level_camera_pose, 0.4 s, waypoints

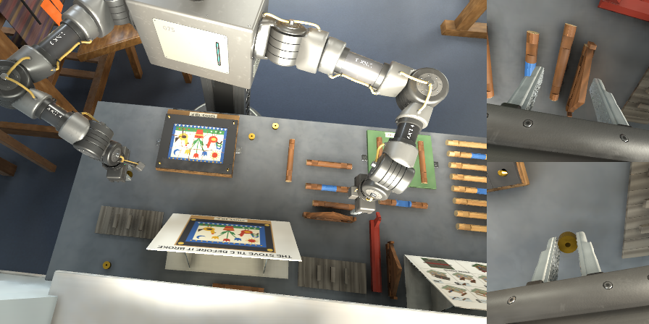R -395 1091 364, 0 100 -1, -2 -1 -100, 24. L 375 1057 258, 0 100 0, -10 0 -99, 63. Base. Camera 1179, 1 94 35, 100 -1 0
R401773341500600499498499400024 L594764314500600500490500401063 B500500500

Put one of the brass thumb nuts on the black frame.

R422773354500600500498500400014
